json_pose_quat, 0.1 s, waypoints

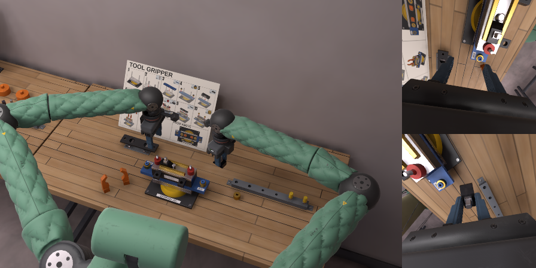R 717 17 173, 0 -1 -100, 95 -32 0, 25. L 699 279 202, 0 0 -100, -100 0 0, 62. Base. Camera -379 -325 1566, 63 24 -74, 36 -93 0
{"right": {"position": [0.717, 0.017, 0.173], "rotation": [0.003, 0.811, 0.585, -0.001], "gripper": 0.025}, "left": {"position": [0.699, 0.279, 0.202], "rotation": [0.003, 0.705, -0.709, 0.000], "gripper": 0.062}, "base": [0.000, 0.000, 0.000]}

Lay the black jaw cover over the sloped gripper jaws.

{"right": {"position": [0.705, 0.042, 0.186], "rotation": [-0.001, 0.792, 0.610, 0.001], "gripper": 0.000}, "left": {"position": [0.716, 0.301, 0.185], "rotation": [-0.002, 0.703, -0.711, -0.001]}, "base": [0.000, 0.000, 0.001]}
